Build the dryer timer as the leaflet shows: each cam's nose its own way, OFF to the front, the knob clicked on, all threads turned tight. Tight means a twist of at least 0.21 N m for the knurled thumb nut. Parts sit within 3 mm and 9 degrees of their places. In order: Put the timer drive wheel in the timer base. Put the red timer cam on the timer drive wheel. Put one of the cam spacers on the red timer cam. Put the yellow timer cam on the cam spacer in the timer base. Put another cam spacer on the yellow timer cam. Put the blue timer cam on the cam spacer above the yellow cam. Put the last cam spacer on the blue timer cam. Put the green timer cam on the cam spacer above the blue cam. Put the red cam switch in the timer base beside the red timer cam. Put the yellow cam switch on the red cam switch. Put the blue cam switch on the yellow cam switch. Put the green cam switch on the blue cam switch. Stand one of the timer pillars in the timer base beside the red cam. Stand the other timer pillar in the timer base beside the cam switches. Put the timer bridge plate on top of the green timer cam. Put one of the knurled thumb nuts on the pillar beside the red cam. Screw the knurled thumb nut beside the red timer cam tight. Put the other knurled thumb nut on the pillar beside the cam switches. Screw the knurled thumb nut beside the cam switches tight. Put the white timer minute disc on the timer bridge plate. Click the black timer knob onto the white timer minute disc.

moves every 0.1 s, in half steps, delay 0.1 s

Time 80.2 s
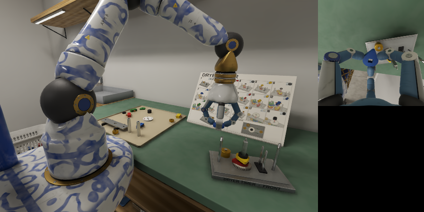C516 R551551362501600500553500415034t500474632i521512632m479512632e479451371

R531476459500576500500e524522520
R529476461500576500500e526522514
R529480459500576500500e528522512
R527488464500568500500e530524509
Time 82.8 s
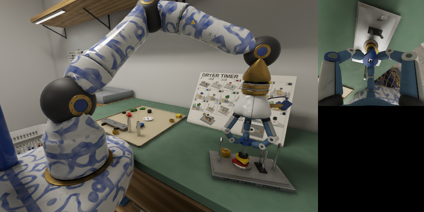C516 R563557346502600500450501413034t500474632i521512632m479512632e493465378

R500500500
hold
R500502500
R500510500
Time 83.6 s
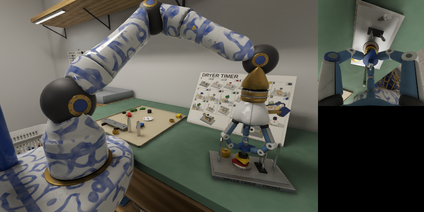C516 R563562346502600500450501413034t500474632i521512632m478512632e495466378

R500520500
Rt500501500i500499500m501500500
Rt500499500i500500499m499500500
Rt500498500i501501500m499501500
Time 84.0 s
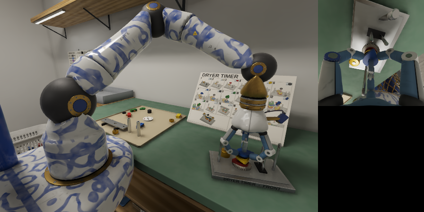C516 R563566346502600500450501413034t500474632i521512632m478512632e497468379

Rt500497500i502501500m498501500
Rt500497500i503502500m497502500
Ri503502500m497502500
R500500500t500498500i503502500
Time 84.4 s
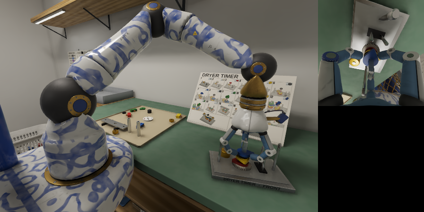C516 R563566346502600500450501413040t500471632i524513632m476513632e497468379

Rm498501500
Rt500499501i501501501
hold
Rm500501500
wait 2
R500488500
R500470500
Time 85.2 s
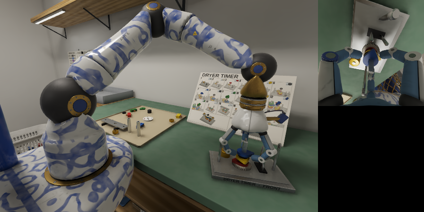C516 R563566346502600500450501413045t500469633i526515633m474515632e497468379

R496446504498498500500
R490426510498494500500t500501500i497499500m502499501
R474428526500486500500t500503500i495497500m504498501e450464503
R459442543500476502500m504497500
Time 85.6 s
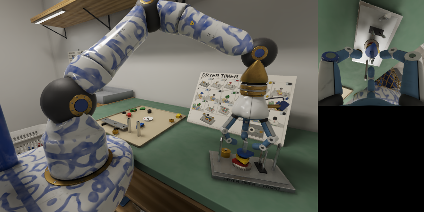C516 R562555347502600499452500412044t500469633i526515633m474515632e492463378

R443470561498466502500i499499499m501499499
R433494571498458502500t500504499i498499498m503498498
R427508577500456502500t500501500i499500500m501500500
R427514577500456502500t500501499i497498499m503498499
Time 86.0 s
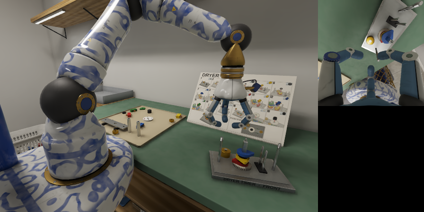C516 R551547359502600499475500403036t500473633i522512632m478513632e476455379

R429514577500456502500t500501499
R429514577500456502500t500501500i500499500m500499500e442484497
R427514577500458502500t500502500i499499500m502499500
R429514577500458502500t500501501i502501501m499501501
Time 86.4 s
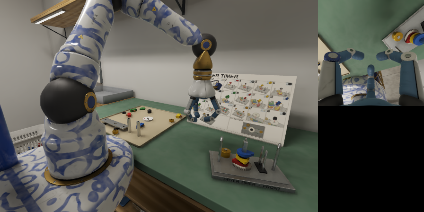C516 R535551376502600499509499400031t500475632i520511631m480511631e462450378

R429514575500456502500
R429512575500456502500
R429512577500458502500
R429514577500458502500
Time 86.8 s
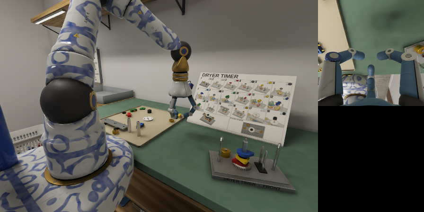C516 R517554395501600499545498411033t500475633i521512632m479512632e450447376

R429514577500456502500
R429512575502456502500
R429512575502458502500
R429514577500458502500e470512517
